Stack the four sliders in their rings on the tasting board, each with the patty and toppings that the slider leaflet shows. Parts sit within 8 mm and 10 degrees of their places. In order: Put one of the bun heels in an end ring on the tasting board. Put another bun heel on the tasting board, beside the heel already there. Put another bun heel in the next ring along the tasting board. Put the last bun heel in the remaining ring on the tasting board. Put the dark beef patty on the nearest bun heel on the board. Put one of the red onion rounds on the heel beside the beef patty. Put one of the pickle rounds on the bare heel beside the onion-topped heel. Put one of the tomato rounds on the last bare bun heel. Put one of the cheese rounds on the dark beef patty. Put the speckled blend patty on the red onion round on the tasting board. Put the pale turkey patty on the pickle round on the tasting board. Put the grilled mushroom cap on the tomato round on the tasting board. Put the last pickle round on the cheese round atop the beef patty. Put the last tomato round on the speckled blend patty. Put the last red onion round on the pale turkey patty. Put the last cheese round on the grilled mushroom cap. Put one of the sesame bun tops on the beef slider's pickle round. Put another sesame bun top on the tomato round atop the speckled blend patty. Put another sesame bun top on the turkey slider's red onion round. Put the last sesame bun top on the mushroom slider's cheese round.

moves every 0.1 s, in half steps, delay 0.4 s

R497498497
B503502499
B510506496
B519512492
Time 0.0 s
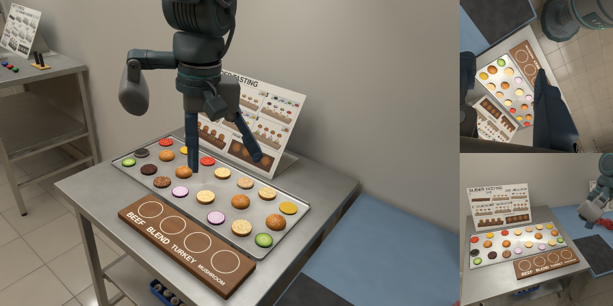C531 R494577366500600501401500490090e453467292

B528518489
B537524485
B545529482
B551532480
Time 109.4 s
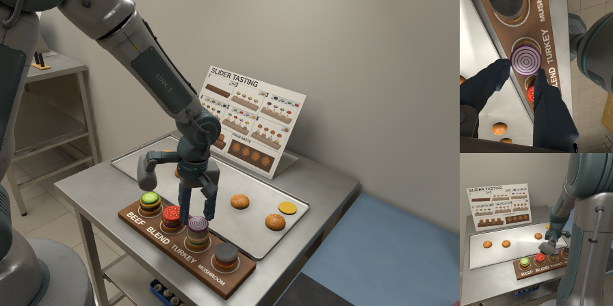C531 R485641397490599497406490467045e438504367

R494502497
hold
R494498497
hold
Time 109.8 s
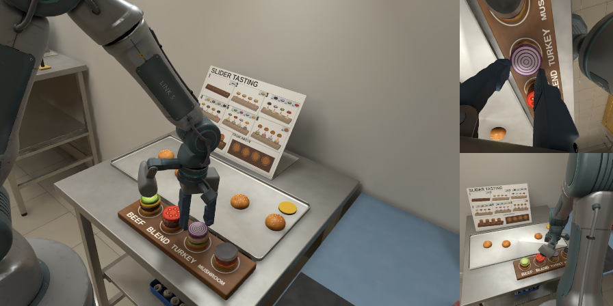C531 R485644397490599497406490467045e440505368

hold
R499498499
hold
hold
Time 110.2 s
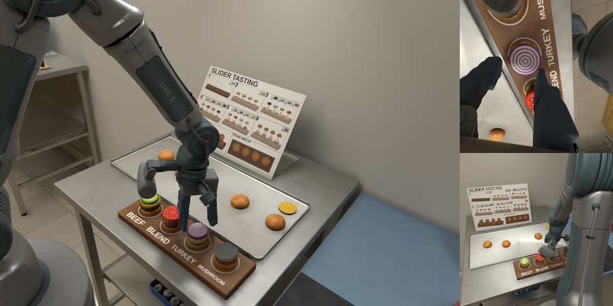C531 R484644397490599497406490467058e440505368

hold
R500480500500502500500
R506464506500506500500
R534460523500514500500
R565470543500524500500
R594488561500532500500
R606504570500536500503
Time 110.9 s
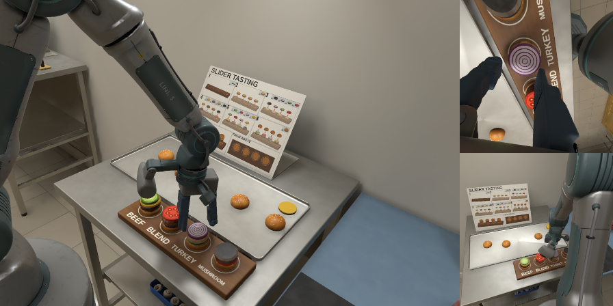C531 R485642397490599497406490468058e438504367

R610512571501536499500
R610512571501536499500
R611512573500536497500
R611514573500536497500
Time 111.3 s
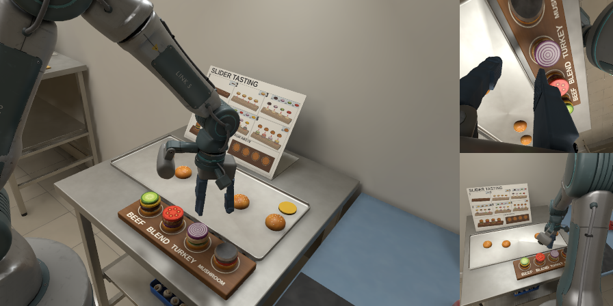C531 R503638410489599499401489490059e449510373

R611516573501536496500
R610516571503534497500
R599518563503530497500
R582522551500526497500
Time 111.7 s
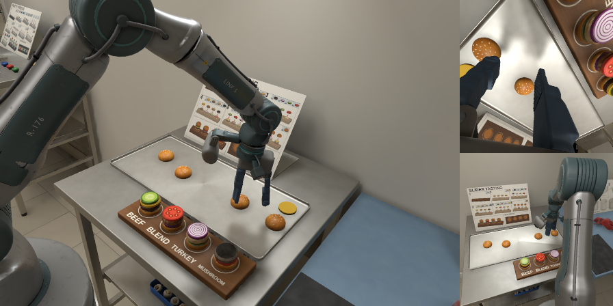C531 R526641426489599501402489516061e465526383

R555522533500520497500
R530520519503512497500
R510510504503506497500
R500500500
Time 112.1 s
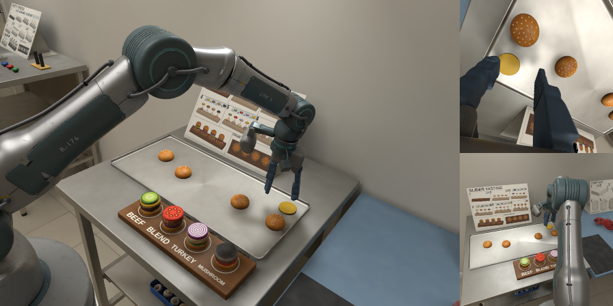C531 R547645439489599503408489538061e478546391

hold
hold
R499510499
R499522499
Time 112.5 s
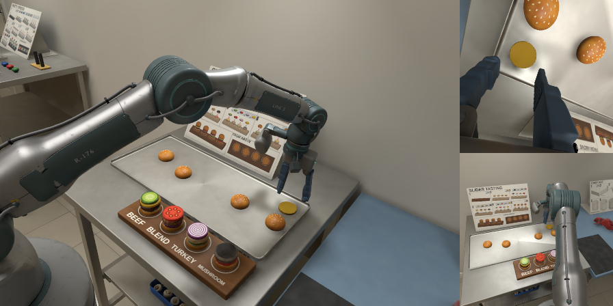C531 R551649442490599504411489543061e480552392

R497534497
R496536499
R496528499
R499516499500500500481
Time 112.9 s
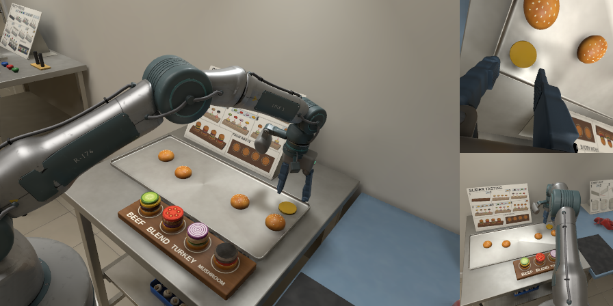C531 R552651442490599505411489543061e481553393

R500504497
R503500494
hold
hold
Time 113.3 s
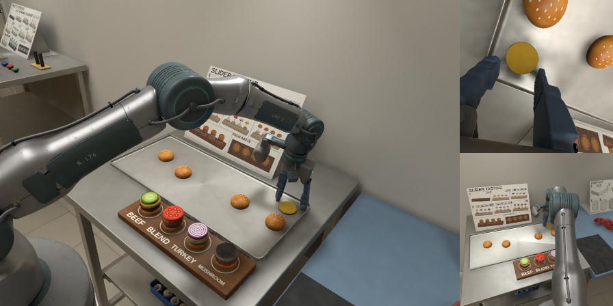C531 R551657442490599504411489543061e482556393

hold
R497496500501500499494
hold
hold
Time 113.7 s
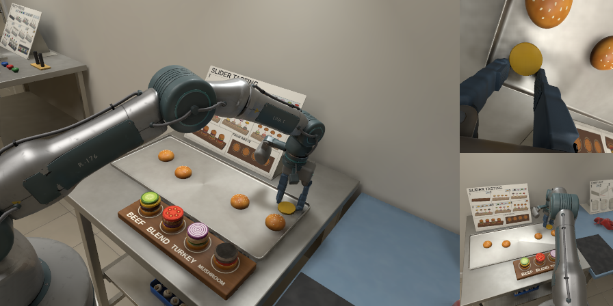C531 R552658442490599504411489543047e482557393

hold
hold
hold
R497496497
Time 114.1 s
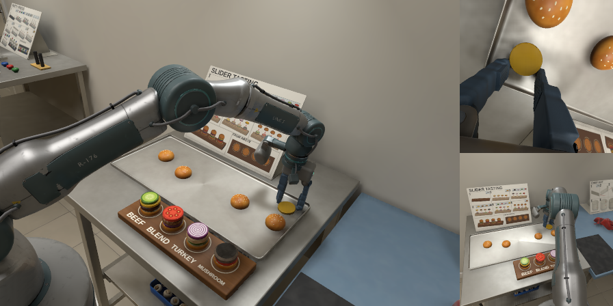C531 R552658442491599505411489543046e482557393

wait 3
R497480497
R494464494
R483444483
R468436464
R445442439
R427458415
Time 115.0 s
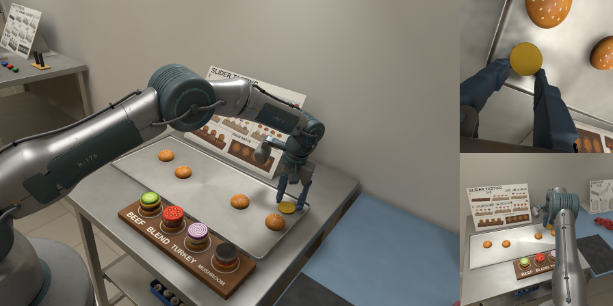C531 R552656442491599505411490543046e481554393

R416470403499500501500
R413476401
R413480401
R414482399
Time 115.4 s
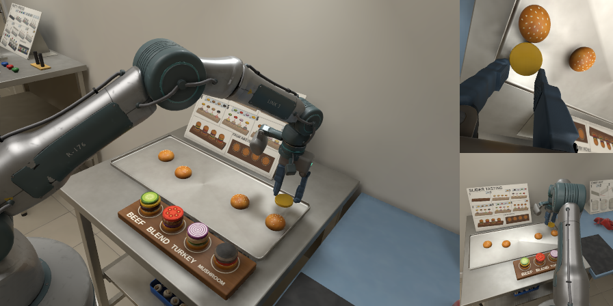C531 R542644430492599506410490543046e473535385

R416482401
R417482405
R425488413
R437494428
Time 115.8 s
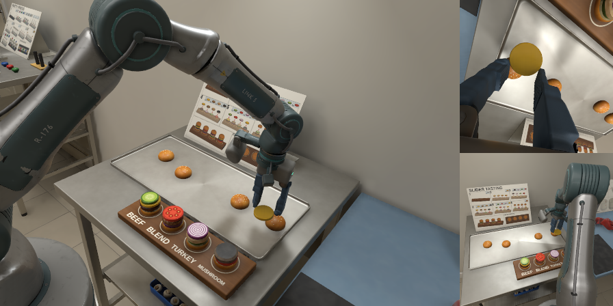C531 R527640412492599505410490543046e461518373

R458502452
R476506470
R489506486
hold
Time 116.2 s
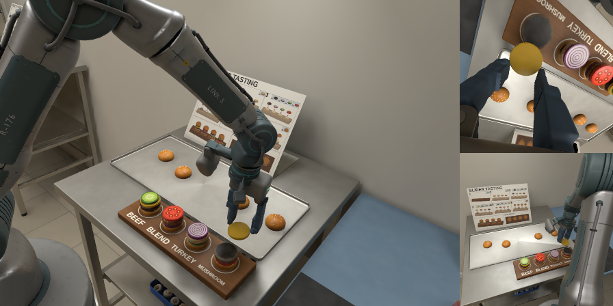C531 R511638393492599505410490543046e450508363

hold
hold
R499506499
R499514499
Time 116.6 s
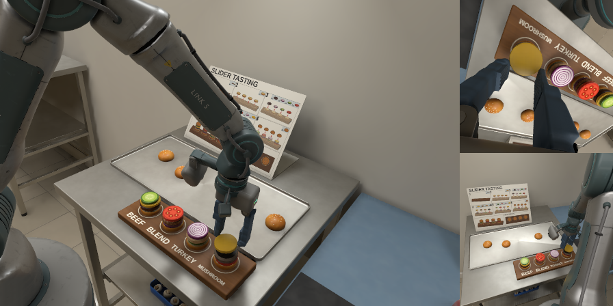C531 R506639387491599504411490543046e449507361

R499520499
R499518499
R499514499
R499508499501500499513
R497502500
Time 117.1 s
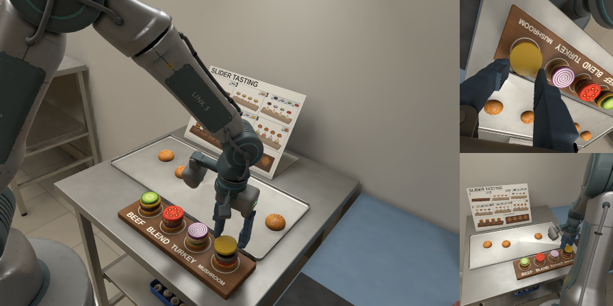C531 R507642387491599504411490543046e450508362

R494498500
R494498500
hold
hold
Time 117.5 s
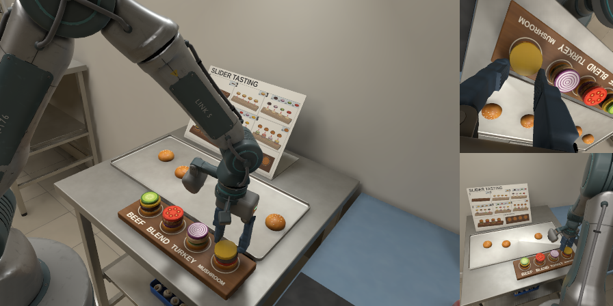C531 R507644387491599505411490543052e452509363

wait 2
R497482500
R496468504
R483458528
R467462558
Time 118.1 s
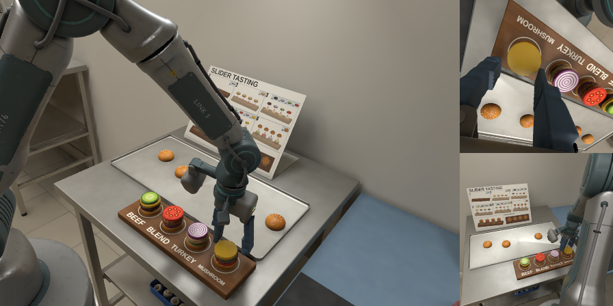C531 R506644388491599505411490543059e452509363

R454476587
R447494603
R443504610
R442506611501500501504
